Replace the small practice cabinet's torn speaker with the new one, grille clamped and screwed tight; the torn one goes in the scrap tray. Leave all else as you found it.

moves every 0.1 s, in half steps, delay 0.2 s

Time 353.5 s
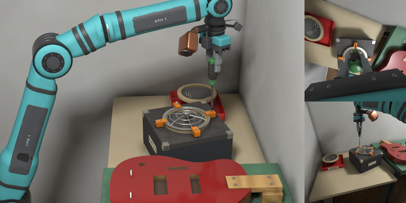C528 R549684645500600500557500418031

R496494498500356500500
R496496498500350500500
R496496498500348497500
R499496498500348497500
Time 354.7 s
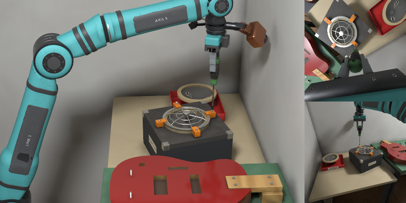C528 R549684644500600500522500598031

R498496501500346500500
R500496503500346500500
R500496503501346502500
R498496504501348502500
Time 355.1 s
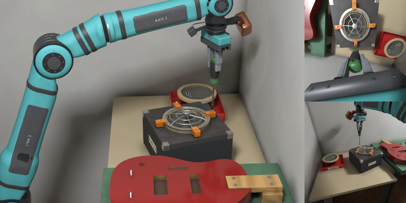C528 R549683644500600500443501582031

R497498502501348502500
R495498503500348500500
R494496502500346500500
R495496503500352500500
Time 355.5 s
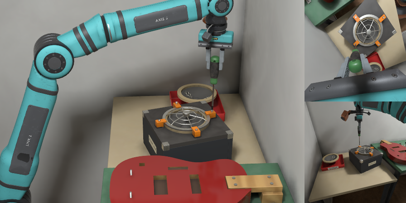C528 R549684645500600500401500513031

R497502502500388500500
R498510501500438500500
R497510500498512501500
R497504500500578500500
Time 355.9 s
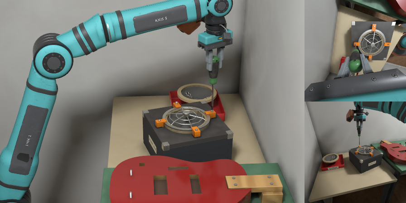C528 R549684645500600500418500443031

R499502498500622500500
R499502498500644500500
R499502498500650500500
R498502497500654500500
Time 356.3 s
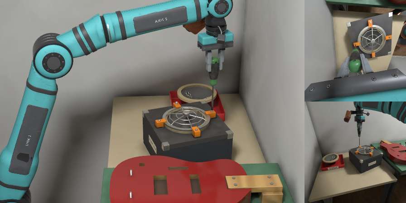C528 R549685645500600500403500477031

R496502498500654500500
R496502498500656500500
R494502499500656500500
R494502499500656500500
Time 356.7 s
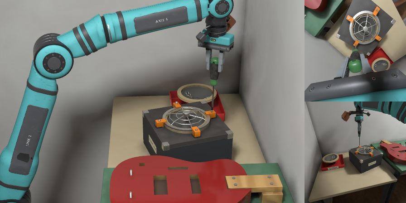C528 R549685644500600500417500555031

R494502499500654500500
R494502499500654500500
R496502501500654500500
R494502502500656500500
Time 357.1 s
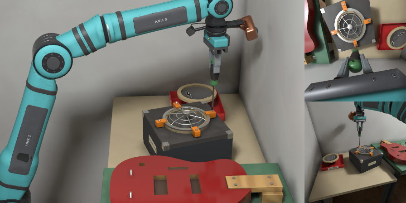C528 R549685644500600500485500599031

R494502502500656500500
R495502503500656500500
R495502503500654500500
R495502503500654500500
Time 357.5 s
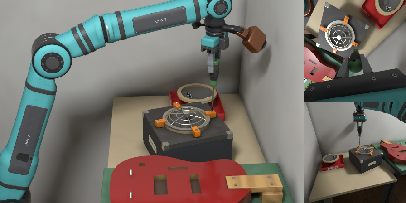C528 R548685644500600500563500578031

R498502504500654500500
R498502504500656500500
R498502504501656502500
R498502504500656500500
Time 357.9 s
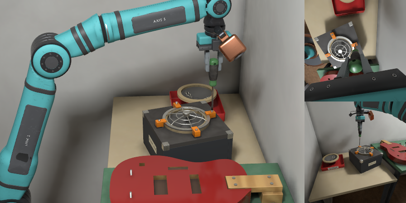C528 R548685644500600500600500507031

R500502503500652500500
R500502503500618500500
R498502501501572502500
hold
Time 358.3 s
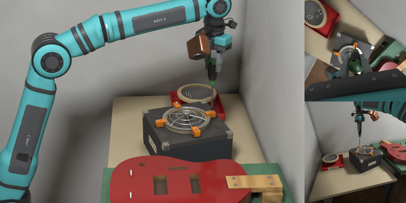C528 R548685645500600500573499431031

hold
hold
hold
R498494501500502500500
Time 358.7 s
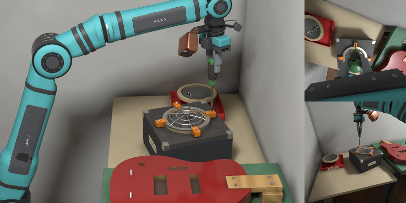C528 R548685645500600500557500418031

R498488501500496500500
R497488500500458500500
R496488498500412500500
R496492498500374500500
R496494498500356500500
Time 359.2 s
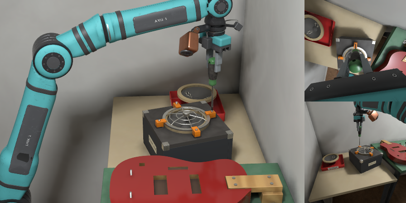C528 R549684645500600500560500420031

R496496498499350498500
R496496498500348497500
R496496498500348497500
R499496498502348499500
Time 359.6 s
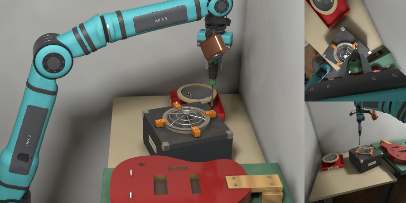C528 R548684645499600500598501479031

R499496498500346500500
R500496500500346500500
R500496500502346499500
R500496500502348499500
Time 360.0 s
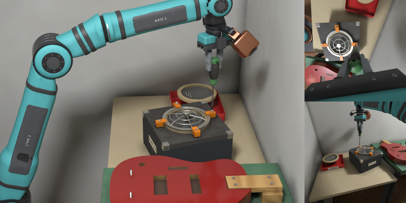C528 R549684644500600500582500558031

R500498500502348499500
R498498501502348499500
R498498501500346500500
R498496501500346500500
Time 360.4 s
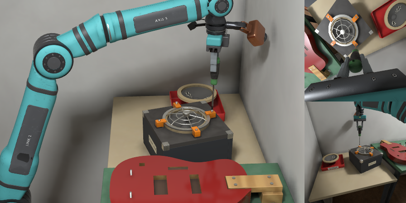C528 R549684644500600500512500599031

R498496501500346500500
R500496503500348500500
R498496504501348502500
R498496504501348502500
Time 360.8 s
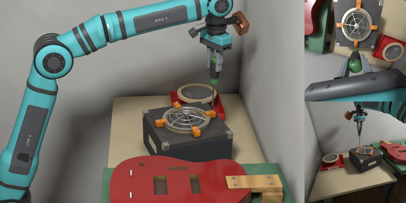C528 R549684644500600499434501575031

R495496503501346502500
R495496503500346500500
R494496502500352500500
R496502501500388500500
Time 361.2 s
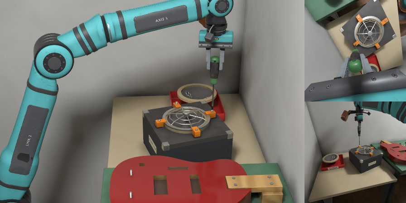C528 R549684645500600500400500503031

R497510500500438500500
R497510500498514501500
R498506501498578501500
R497502500500622500500
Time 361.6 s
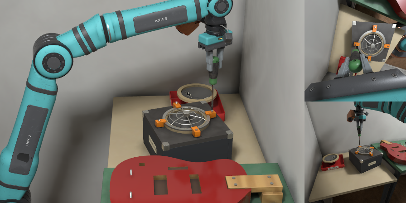C528 R549684645500600500419500441031

R499502498500642500500
R498502497500650500500
R498502497500654500500
R496502498500654500500
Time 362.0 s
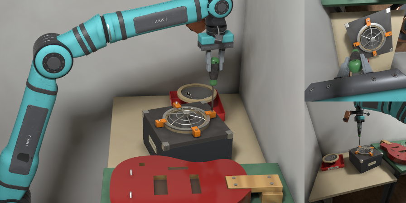C528 R549685645500600500401500487031

R496502498500654500500
R496502498500654500500
R494502499500656500500
R494502499500656500500
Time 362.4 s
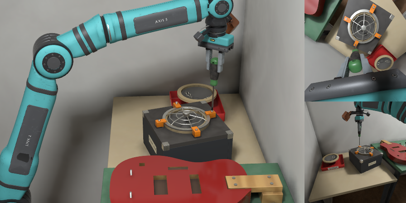C528 R549685644500600500423500564031

R494502502500654500500
R494502502500654500500
R494502502500654500500
R494502502500654500500
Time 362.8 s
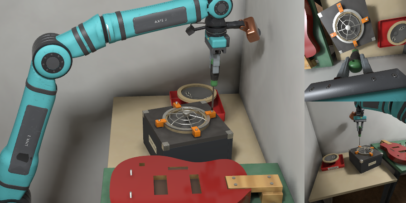C528 R549685644500600500495500600031

R497502502500654500500
R497502502500656500500
R498502504500656500500
R498502504500656500500
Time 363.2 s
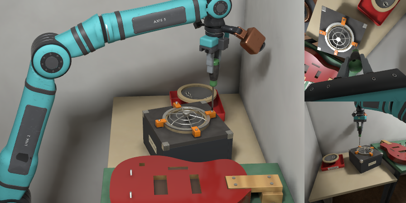C528 R548685644501600500570500571031

R498502504500654500500
R498502504500654500500
R498502504500654500500
R498502504500652500500
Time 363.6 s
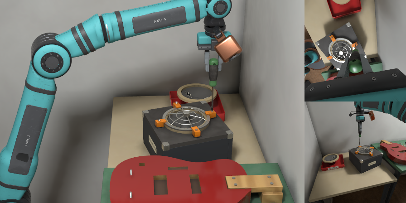C528 R548685645500600500600500496031

R500502503500618500500
R498502501500572500500
hold
hold
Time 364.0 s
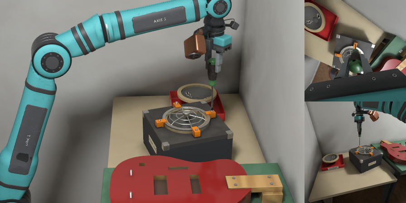C528 R548685645500600500567500426031

hold
hold
R498494501500502500500
R497488500500496500500
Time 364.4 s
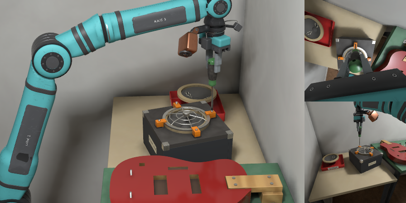C528 R548685645500600500556500417031

R497488500500458500500
R496488498500410500500
R496492498500374500500
R496494498500356500500
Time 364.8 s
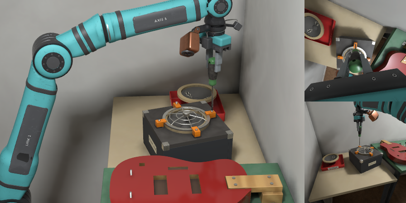C528 R548684645500600500564500423031

R496496498500350500500
R496496498500348497500
R499496498500348497500
R499496498500348497500
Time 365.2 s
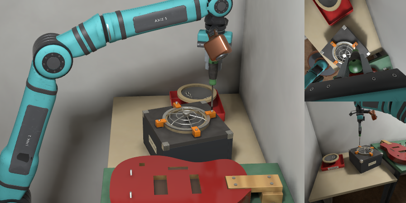C528 R548684645499600500599501489031

R499496498500348500500
R499498498500346500500
R500496500500346500500
R500496500502346499500
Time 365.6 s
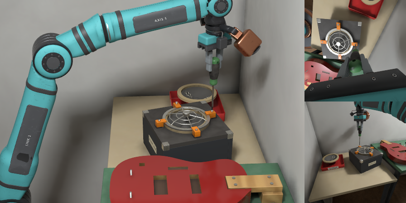C528 R549684644500600500575500566031

R498496501502348499500
R498496501502348499500
R498496501500348500500
R498496501500346500500
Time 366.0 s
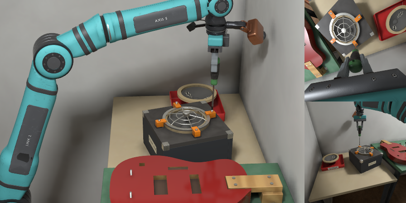C528 R549684644500600500502500600031

R500498503500346500500
R500498503501346502500
R498496504501346502500
R497496502501348502500
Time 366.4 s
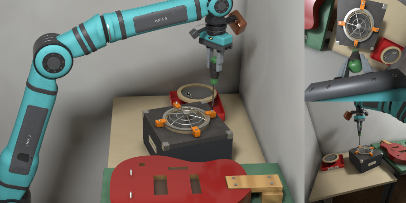C528 R549684644501600500427501568031

R497496502500348500500
R495496503500348500500
R495498503500352500500
R497502502498388501500
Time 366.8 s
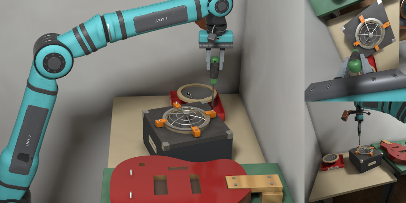C528 R549684645500600500400500492031

R496508501498438501500
R497508500500512500500
R497506500500578500500
R499502498500622500500
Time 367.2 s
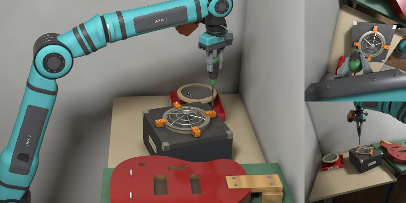C528 R549685645500600500420500440031

R499502498500642500500
R499502498500650500500
R498502497500652500500
R496502498500654500500
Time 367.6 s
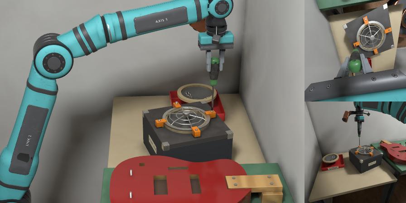C528 R549685645500600500400500497031

R496502498500654500500
R494502499500654500500
R494502499500654500500
R494502499500654500500
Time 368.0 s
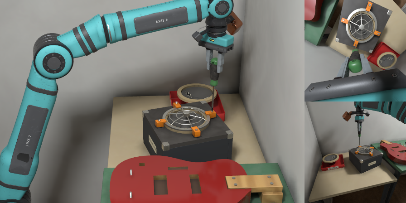C528 R549685644500600500430500572031

R494502499500654500500
R494502502500654500500
R494502502500654500500
R494502502500654500500
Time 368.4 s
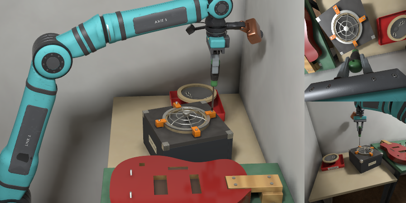C528 R549685644500600500506500600031

R495502503500654500500
R495500503500654500500
R495502503500654500500
R497502502500654500500
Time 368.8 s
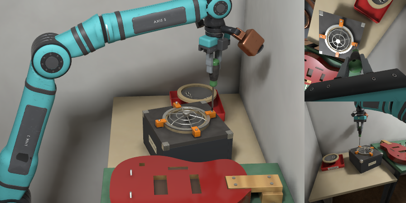C528 R548685644500600500578500563031

R498502504500654500500
R498502504501654502500
R498502504500654500500
R500502503500652500500
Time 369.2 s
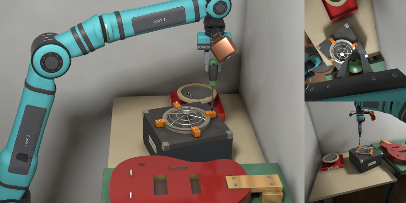C528 R548685645500600500599500485031

R500502503500618500500
hold
R498500501500532500500
hold
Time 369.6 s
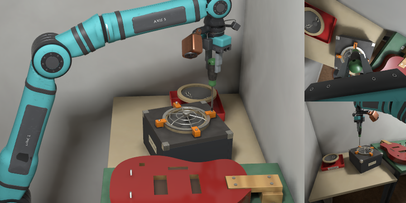C528 R548685645500600500563500422031

hold
hold
R497494500500502500500
R497488500500494500500
R497488500500456500500
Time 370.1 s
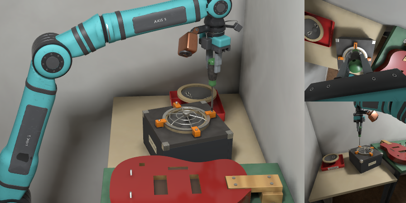C528 R548685645500600500556500417031

R496488498500410500500
R496492498500374500500
R496494498500356500500
R496496498500350500500
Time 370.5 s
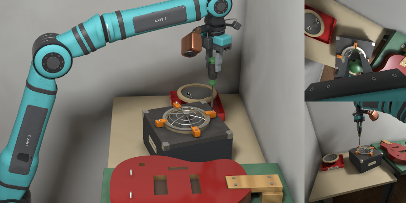C528 R548684645500600500570500429031

R496496498502348499500
R499496498502348499500
R499496498500348497500
R499496498500348497500
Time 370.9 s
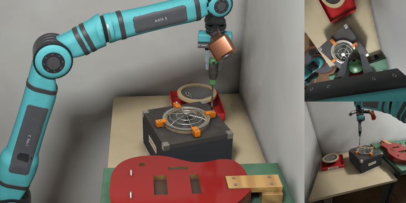C528 R548684645499600500600501500031

R499498498500346497500
R499496498500346500500
R500496500500346500500
R500496500500348500500
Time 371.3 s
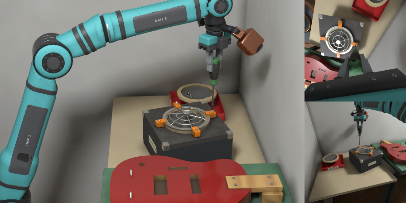C528 R549684644500600500568500573031

R498496501502348499500
R498496501502348499500
R498496501500346500500
R500498503500346500500
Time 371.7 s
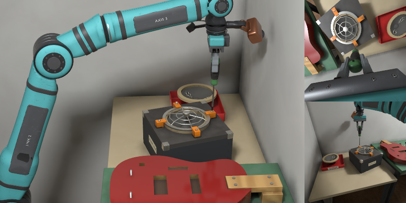C528 R549684644500600499491501600031

R498498504501346502500
R498498504501348502500
R497496502501348502500
R497496502500348500500
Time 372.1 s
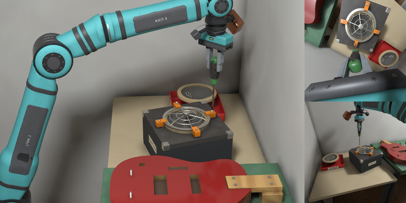C528 R549684644501600500420501560031

R495496503500346500500
R495496503500352500500
R497502502498388501500
R497508502498438501500
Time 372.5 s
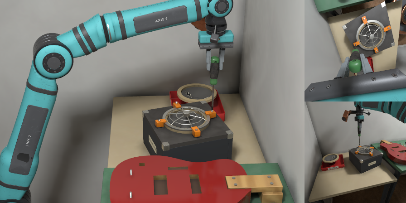C528 R549684645500600500402500482031

R497510500498512501500
R497506500500578500500
R499500498500622500500
R499500498500644500500
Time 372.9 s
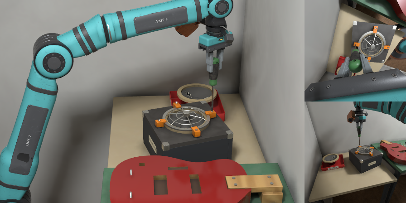C528 R549685645500600500419500442031

R499502498500650500500
R496502498500654500500
R495502496500654500500
R496500498500654500500
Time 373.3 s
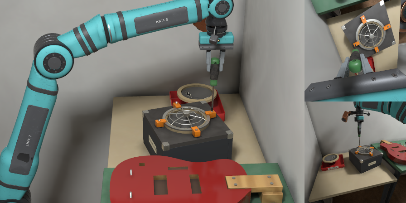C528 R549685645500600500400500507031

R496500498500654500500
R494502499500656500500
R494502499500656500500
R493500500500656500500
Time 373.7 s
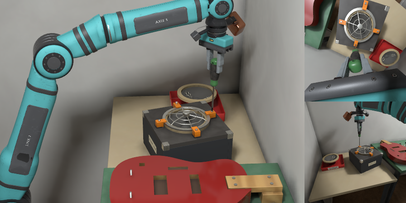C528 R549685644500600500438500578031

R494500502500654500500
R494500502500654500500
R494500502500654500500
R494500502500654500500
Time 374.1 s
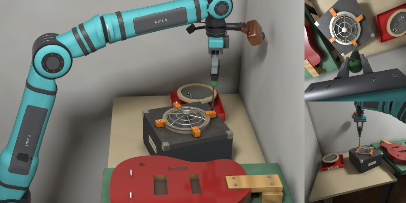C528 R549685644500600500516500599031

R495500503500654500500
R495500503500654500500
R498500504500654500500
R498500504500654500500
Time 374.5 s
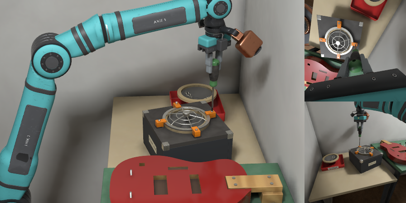C528 R548685644500600500584500555031

R498500504500654500500
R498500504500654500500
R500500503500652500500
R498500501500616500500
